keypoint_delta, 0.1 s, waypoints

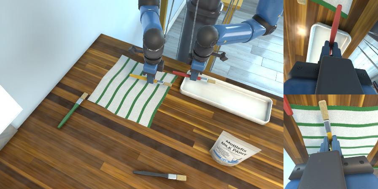R 47 730 561, 0 100 0, -29 0 -96, 12. L 233 729 577, 1 100 0, 29 -1 96, 12. Base. Camera 797, 1 84 55, 100 -1 0

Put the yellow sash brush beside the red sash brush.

R501500499495500490502500512 L501500501495500488503500510 B503496424
